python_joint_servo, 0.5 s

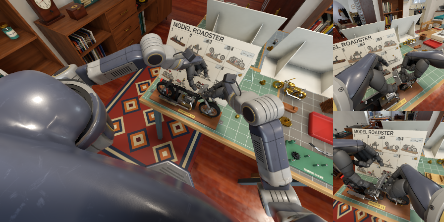R joints 25 32 -59 115 25 -78 64, 440 39 166, 0 62 -79, 100 -1 0, 0, tips 19 38 124, 18 45 122, 6 45 62, -10 43 56, -22 42 51. L joints 61 66 -82 117 63 -56 51, 454 87 203, 1 -53 -85, -98 18 -12, 44, tips 15 -6 125, 15 -87 126, 7 -43 74, -10 -40 66, -21 -39 60. Torso joints 609. Base. Head 29 62. Camera 69 33 604, 43 23 -88, 48 -88 1
right.servo_j([0.438, 0.566, -1.035, 2.002, 0.428, -1.355, 1.122])
right.gripper.move(0.000)
right.move_thumb(0.019, 0.038, 0.124)
right.move_index(0.018, 0.045, 0.122)
right.move_middle(0.006, 0.045, 0.062)
right.move_ring(-0.010, 0.043, 0.056)
right.move_little(-0.022, 0.042, 0.051)
left.servo_j([1.068, 1.153, -1.423, 2.033, 1.106, -0.980, 0.889])
left.gripper.move(0.044)
left.move_thumb(0.015, -0.006, 0.125)
left.move_index(0.015, -0.087, 0.126)
left.move_middle(0.007, -0.043, 0.074)
left.move_ring(-0.010, -0.040, 0.066)
left.move_little(-0.021, -0.039, 0.060)
torso.move(0.609)
base.move(0.000, 0.000, 0.000)
head.move(0.505, 1.076)

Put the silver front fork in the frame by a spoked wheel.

right.servo_j([0.442, 0.560, -1.039, 2.000, 0.426, -1.355, 1.118])
right.move_thumb(0.021, 0.076, 0.102)
right.move_index(0.024, 0.016, 0.102)
right.move_ring(-0.011, 0.043, 0.055)
left.servo_j([1.060, 1.132, -1.418, 2.017, 1.150, -0.985, 0.906])
left.move_little(-0.021, -0.039, 0.059)
